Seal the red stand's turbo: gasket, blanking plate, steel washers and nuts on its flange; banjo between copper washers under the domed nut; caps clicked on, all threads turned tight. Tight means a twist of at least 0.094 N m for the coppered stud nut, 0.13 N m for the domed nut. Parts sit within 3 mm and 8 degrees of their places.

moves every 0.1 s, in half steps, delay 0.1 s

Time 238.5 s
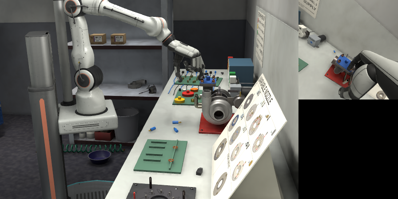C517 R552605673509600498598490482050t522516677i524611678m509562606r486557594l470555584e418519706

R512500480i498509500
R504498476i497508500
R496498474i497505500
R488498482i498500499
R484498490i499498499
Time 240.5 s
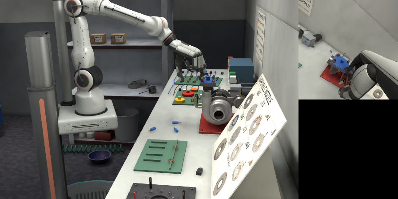C517 R553604668511599496597489479047t522516677i521606677m509562605r486557594l470555584e419519706

R504490490i503507500
R498478490i496499500
R496476494i495495500
R496484498i495495500
R498490500
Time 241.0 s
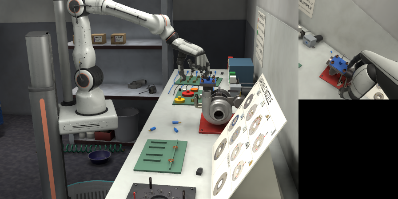C517 R555601666509600498598490482054t522516677i523620679m509562605r486557594l470555584e421519705

R500496500
hold
hold
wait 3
R498498500500498500500t500504499i500495499
R500496500500496500500t500508494i500490489
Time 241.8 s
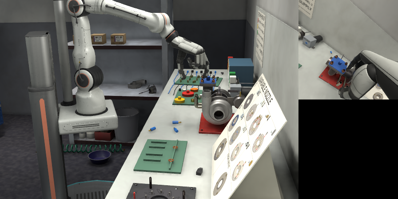C517 R555600666509600498598490482053t522516677i521618679m509562605r486557594l470555584e421519705

R500496500500494498500t500511486i500488485
R500498500t501509483i502489481
R500498500500496498500t500503492i502490489
R500498500500494500500t501505491i502490494
R500498500500494500500t501510494i501491499
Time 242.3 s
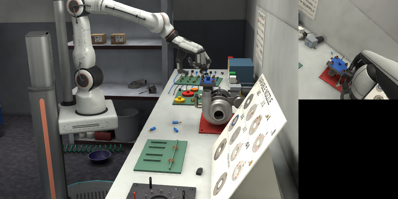C517 R555599666511599498598489486030t522529660i523599658m509562605r486557594l470555584e421519705

R502498500500494500500t502511495
R502496500500492498500t501508499i500495500
R504496500500488498500t501505500i501496500
R504496500500484498500t500501500
R506498500502482498500t500502500
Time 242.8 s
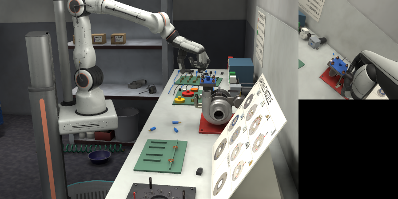C517 R556599666511599499599489496012t524542655i525588657m509562605r486557594l470555584e423519704

R508498502502480496500t500503500
R510498502500478496500t500500499i500499499
R510498500500476496500t500502498i500496498m500500498r500500498l500500499
R508500500502476498500t500501500i500499500m499500500r499500500l501500500
R508500502502474496500t500504499i500497499m500500498r500500499l501500499
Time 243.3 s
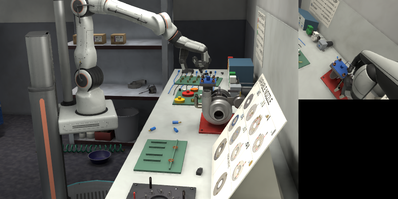C517 R558598667514599501598486516009t524544654i525586656m509562604r486557593l470555584e429519702

R510498502502472496500t500501501i499502501m500500501r500500501l500500501
R512500500502470496500
R514502500504468496500
R514504500504466496500
R514504502504464496500
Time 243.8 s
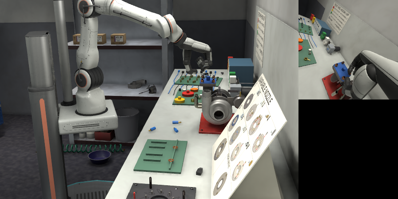C517 R562599667516598507590482540008t524546655i525587657m509562605r486557594l469555585e437520697

R512508502504464496500
R510512500504464498500
R506522500502474498500
R502530500502486500500
R500530502502494500500
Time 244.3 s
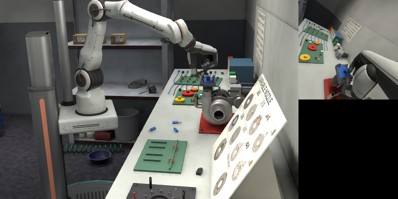C517 R565603668516598514572478566008t524546655i525587657m509562605r486557594l469555585e450524687

R500524500
R498518500
R496512500
hold
R498500500
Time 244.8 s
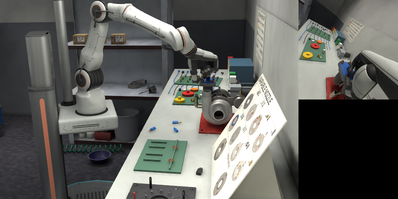C517 R565608668516598515571478567008t524546655i525587657m509562605r486557594l469555585e452524686

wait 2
Rt500503500i500497500
Rt500505500i501495500
Ri501495500
Rt500504500i501495500
Ri500495500
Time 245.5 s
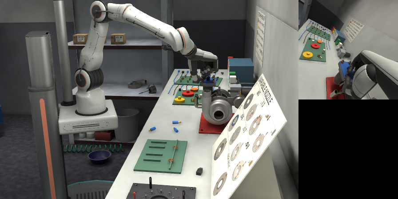C517 R565608668516598515571478567001t524550655i526583657m509562605r486557594l469555585e452525686

Rt500503500i500495500
Rt500499500i500499500
Rt501503498i501496498m500500499r500500499l501500499
Rm500500497r500500497l501500497
Rt501504498i501495498m500500496r500501496
R498500502500502500500t500504498l500501497
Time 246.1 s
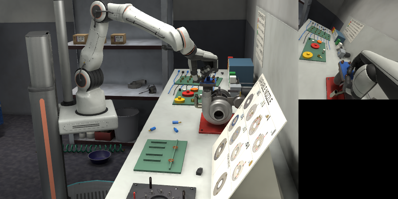C517 R565608668516598515571478567000t525551655i526580657m509562602r486557591l470556582e452524686

R498500502500522500500t500505498m500500498r500501498
R496500502500542500500i500495497m500500498r500500498l500501498
R494500502500560500500i501494497m500500498
R496500502498570500500t501506497m500500498r500500498l500500498
R496500502498566498500
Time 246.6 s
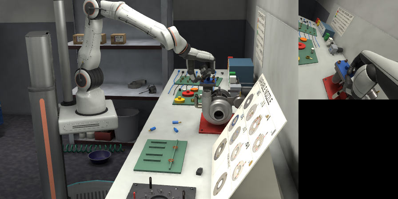C517 R565608668519598510590479539000t524551655i526580657m509562599r486558588l470557580e443521693

R496500504498558498500t502508497i501493497m500500498r499501498
R496500504498548500500i501492496m500500498l501500499
R496502504498542500500
R498502502498536500500t502509496i501490495m500500498r500501498l501501499
R498500502498528500500
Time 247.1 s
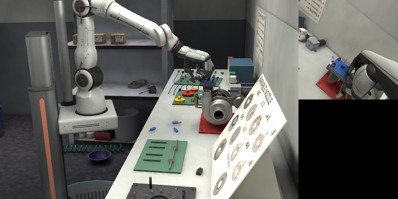C517 R565608667521598499597479493000t524552655i526580657m509562597r486558586l470557578e429519702

R498500502498524500500t502510495l500501498
R498500502498522500500t502511495i502489494m500501499r500500498
R498500502498520500500
R498500502498520500500t503512494i503488493m500501498l501500499
R498500502500520500500
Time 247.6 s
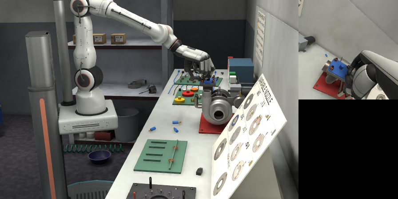C517 R564608667520598493594478472000t524552655i526580657m509563594r486559583l469558576e425519703

R498500502500520500500t503513494i503486493m500500498r500501498
R498502504500524500500
R500502504498528500500t503514493i501485492m500500498l500501499
R500502504498532500500
R500502504500536502500t504516492i502484491r499501498l500501498
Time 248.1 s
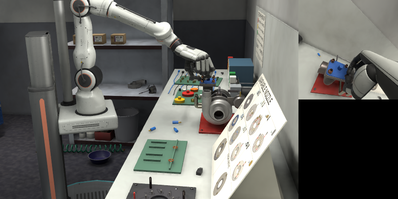C517 R564608667519598489585478452000t524552655i526580658m509563592r486560582l469559575e425519703

R500500502500538502500
R500500502500526500500i503483490m500501498
hold
hold
hold
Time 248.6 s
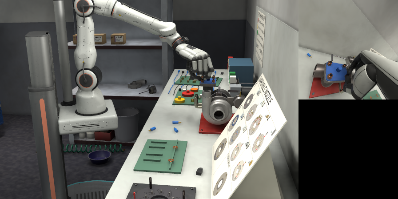C517 R564608667516598485573478435000t523552655i526580658m509564589r485560580l469559573e429519703

Rt502509496i502491495
Rt499500500i500499500
Rt500499500i500501500
Rt500498500i499502500
Rt501497500i500503500
Rt500497500i499503500
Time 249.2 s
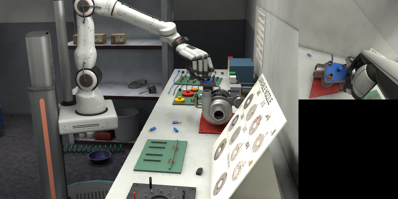C517 R564608667516598485573478435001t523550655i526581658m509564589r485560580l469559573e429519703

Rt500495500i499507500m500498506r500499502l501498503
Rt501497500i500505499m500497510r501495505l500498503
Ri500503499m500498511r500498509l501497507
Rm499500509r500500506l500499505
Rr500499505l501499503
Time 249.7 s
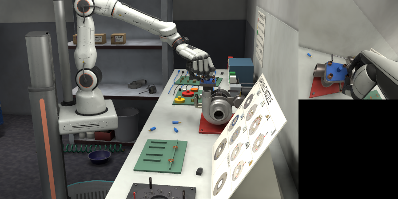C517 R564608667516598485573478435008t524546655i525588657m509561600r486557588l469556579e429519703

Rm500500503r500500503l501500502
Rm500500502r500500503l501500502
Rr500500503l500500502
R498496500r500500502l500500503
R498492500
R498488500
R500484500l501499501
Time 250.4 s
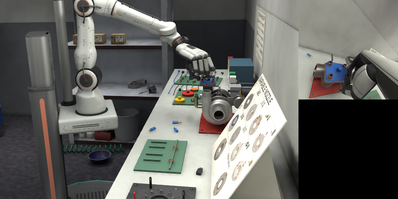C517 R564607667516598485573478435008t524546655i525588657m509561605r486557593l469556584e428519703

R500486500
hold
hold
hold
R498506498500492500500
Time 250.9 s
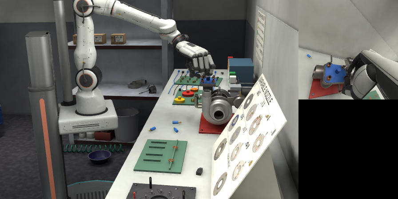C517 R564605667516598485573478435008t524546655i525588657m509561605r486557593l470555585e428519703

R498512498498484500500
R498514498500480500500
R498510498500482500500
R498504498500490498500
R500498500500496498500
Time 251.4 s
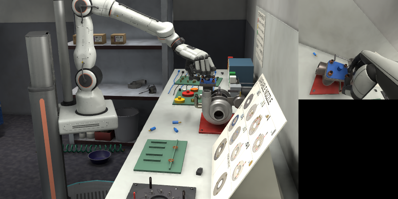C517 R564608667517598487581478446008t524546655i525588657m509561605r486557593l470555585e427519703

R500498500
hold
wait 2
Rt500505500i500495500
hold
Ri501494500
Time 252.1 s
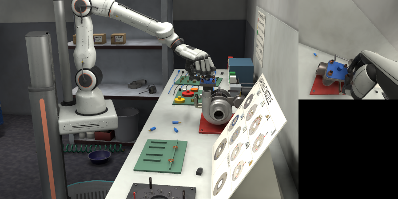C517 R564608667518597487582478447004t524548655i525586657m509561605r486557593l470555585e426519703

Rt500503500i501494500
Rt500503500i501494500
Rt500498499i500494499
Rt500502498i500497498
Rt501504497i501496497m500500498r500501498l500501498
Ri501496498m500501497r500501497l500501497
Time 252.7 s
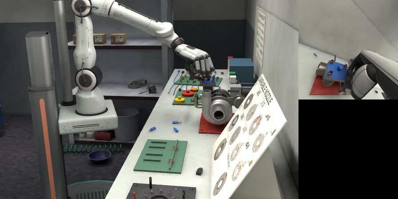C517 R564608667518597487582478447000t524551654i526579657m509561604r486557593l470555584e426519703

R498500500t501505499i501495498m500500496r500501496l500501497
R498500502500510502500i501494497m500500496r500500497l501500497
R498500502500526502500t501506498m500500497r500500497l501500497
R498502502500546500500i501492496m500500497
R498500502500562500500t501506497r500501498l500501498
